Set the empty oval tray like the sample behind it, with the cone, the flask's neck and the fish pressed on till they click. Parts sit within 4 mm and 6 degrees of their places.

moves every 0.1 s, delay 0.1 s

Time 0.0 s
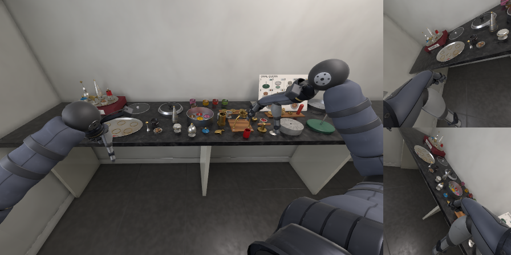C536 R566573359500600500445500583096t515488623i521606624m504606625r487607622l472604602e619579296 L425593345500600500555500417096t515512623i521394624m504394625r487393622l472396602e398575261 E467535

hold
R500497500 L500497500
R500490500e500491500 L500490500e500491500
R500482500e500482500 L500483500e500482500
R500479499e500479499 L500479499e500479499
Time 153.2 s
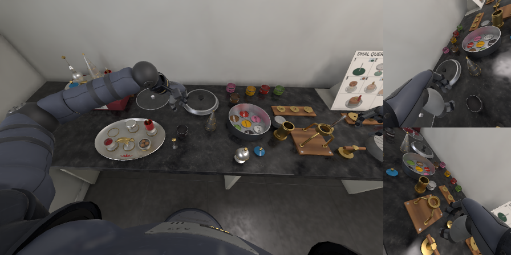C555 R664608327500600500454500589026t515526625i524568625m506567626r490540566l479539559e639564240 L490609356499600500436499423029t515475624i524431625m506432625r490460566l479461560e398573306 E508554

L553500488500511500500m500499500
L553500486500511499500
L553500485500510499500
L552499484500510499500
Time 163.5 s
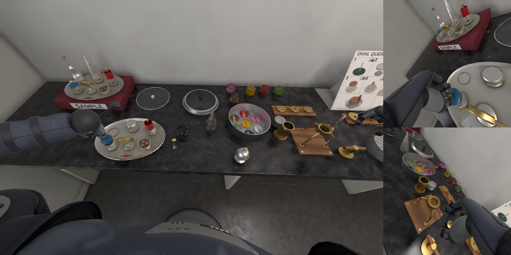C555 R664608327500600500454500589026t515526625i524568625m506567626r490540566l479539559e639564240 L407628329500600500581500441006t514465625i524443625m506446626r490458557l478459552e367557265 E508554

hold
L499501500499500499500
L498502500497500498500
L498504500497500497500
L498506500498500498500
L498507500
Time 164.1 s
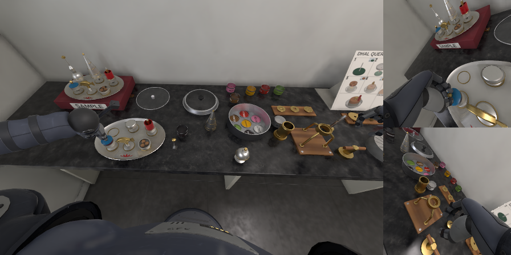C555 R664608327500600500454500589026t515526625i524568625m506567626r490540566l479539559e639564240 L407629329503600497581496441006t514465625i524443625m506446626r490458557l478459552e367557264 E508554

L500507500
hold
L500502499
hold
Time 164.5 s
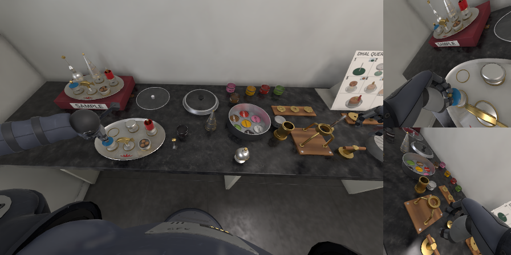C555 R664608327500600500454500589026t515526625i524568625m506567626r490540566l479539559e639564240 L407632329503600496581495441006t514465625i524443625m506446626r490458557l478459552e367557265 E508554

hold
L500500500
hold
hold
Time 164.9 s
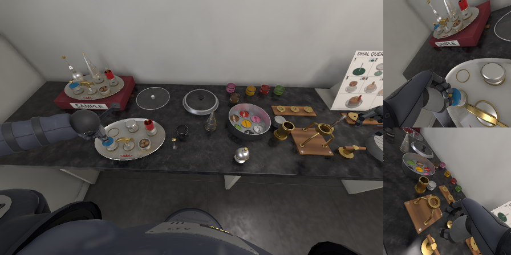C554 R664608327500600500454500589026t515526625i524568625m506567626r490540566l479539559e639564240 L406632329503600496581495441006t514465625i524443625m506446626r490458557l478459552e367557265 E508554

Lt501496499i500502499m500502499
Lt501500500i500501500m500501500
Lt500502500i500499500m500498500
Lt500503500i500497500m500497500
Lt500503500i500496500m500495500
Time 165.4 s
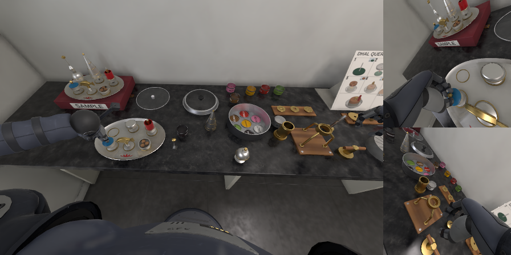C554 R664608327500600500454500589026t515526625i524568625m506567626r490540566l479539559e639564240 L406632329503600496581495441008t515467625i524443626m506446626r490458557l478459552e367557265 E508554

Lt500507500i500492500m500489500r500500502l500500502
Lt500514500i500485500m500483500l500500503
Lt500520500i500479500m500478500r501503504l500500503
Lt500524500i500476500m500475500r500503504l501502504
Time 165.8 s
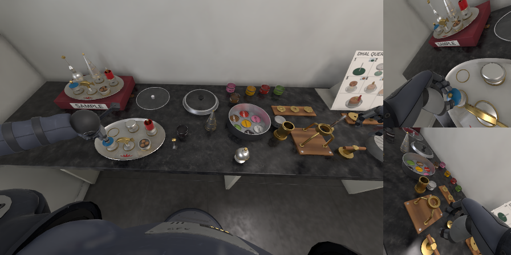C555 R664608327500600500454500589026t515526625i524568625m506567626r490540566l479539559e639564240 L406632329503600496581495441027t515475625i524433626m506434626r490458559l478459554e367557265 E508554

Lt500516499m500483499r500502504
Ll501501503
Lr500500502l500500502
hold
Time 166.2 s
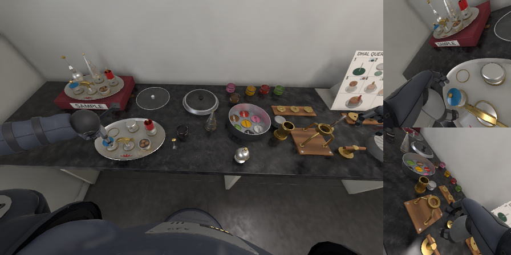C555 R664608327500600500454500589026t515526625i524568625m506567626r490540566l479539559e639564240 L406632329503600496581495441073t515497624i524409626m506409625r490461564l479461559e367557265 E508554

Lr500499501
Lr500499501
hold
L501494500
L502486501499501500500
L510477504500505500500
